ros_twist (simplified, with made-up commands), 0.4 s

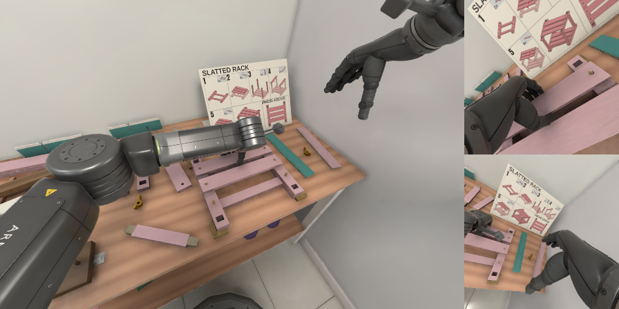R 465 -328 1088, 0 0 -100, 100 0 0, 96, tips 15 -12 123, 21 106 124, 4 106 125, -13 107 122, -28 104 102. L 573 -111 820, 2 -2 -100, -97 -24 -2, 44, tips 15 -18 124, 21 -77 126, 4 -77 125, -13 -77 122, -27 -73 110. Base. Camera 161 -17 1262, 69 -14 -71, -17 -99 3

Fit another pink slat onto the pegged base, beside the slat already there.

right_twist: {linear: {x: 0.004, y: -0.001, z: -0.002}, angular: {x: 0.00, y: 0.00, z: 0.00}}
right_gripper: {position: 0.096}
right_thumb: {thumb_x: 0.000, thumb_y: 0.000, thumb_z: 0.000}
right_index: {index_x: 0.000, index_y: 0.000, index_z: 0.000}
right_middle: {middle_x: 0.000, middle_y: 0.000, middle_z: 0.000}
right_ring: {ring_x: 0.000, ring_y: 0.000, ring_z: 0.000}
right_little: {little_x: 0.000, little_y: 0.000, little_z: 0.000}
left_twist: {linear: {x: 0.012, y: -0.002, z: 0.032}, angular: {x: -0.02, y: -0.03, z: 0.00}}
left_gripper: {position: 0.045}
left_thumb: {thumb_x: -0.004, thumb_y: 0.075, thumb_z: 0.018}
left_index: {index_x: 0.001, index_y: -0.046, index_z: 0.008}
left_middle: {middle_x: -0.001, middle_y: -0.025, middle_z: 0.004}
left_ring: {ring_x: 0.000, ring_y: -0.012, ring_z: 0.001}
left_little: {little_x: 0.000, little_y: -0.004, little_z: 0.000}
cmd_vel: {linear: {x: 0.000, y: 0.000}, angular: {z: 0.000}}
